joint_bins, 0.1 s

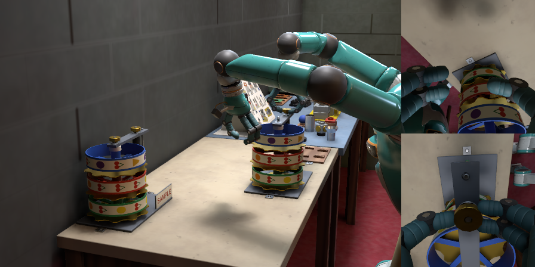R joints 142 45 -81 93 117 -94 -101, 451 7 222, 0 0 -100, -100 -1 0, 20, tips 0 -21 129, 12 18 130, -12 16 130. L joints 143 87 -105 85 -53 96 -7, 505 329 204, -14 -22 -96, 84 -55 1, 41, tips 0 29 130, 12 -28 131, -12 -28 131. Torso joints 366. Base. Camera 83 1750 597, 35 -90 -24, -93 -36 -1

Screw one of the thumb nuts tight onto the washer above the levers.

132 128 122 128 132 132 167 11 128 128 128 128 128 128 128 128 128 128 128 128 128 128 128 128 82 128 128 128 128 128 128 128 128 128 128 128 128 128
